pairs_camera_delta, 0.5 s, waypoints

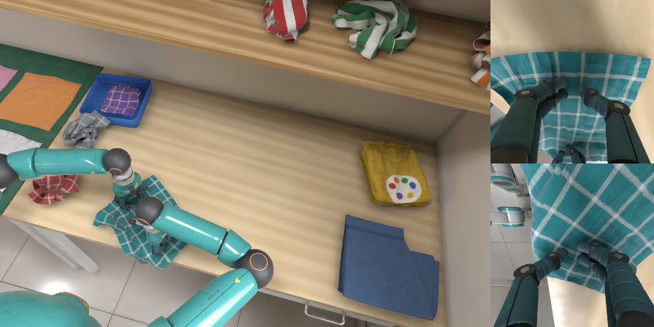R -256 242 1066, -6 52 85, 19 -83 52, 12, tips 0 -15 145, 12 14 146, -12 15 146. L -367 121 1130, -7 54 84, 75 -52 40, 12, tips 0 15 146, 12 -14 146, -12 -14 147. Base. Camera 1842, 6 -53 -84

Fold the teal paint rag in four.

R: position x=+0 y=+1 z=+2 rotation rx=+0.0 ry=-0.4 rz=+0.1 grip=+2 thumb thumb_x=+0 thumb_y=-1 thumb_z=+1 index index_x=+0 index_y=+0 index_z=+0 middle middle_x=+0 middle_y=-1 middle_z=+0 | L: position x=+0 y=+2 z=+3 grip=+1 thumb thumb_x=+0 thumb_y=-1 thumb_z=+0 index index_x=+0 index_y=-1 index_z=+0 middle middle_x=+0 middle_y=-1 middle_z=-1 | base forward=+0 left=+0 turn_left=+0.0
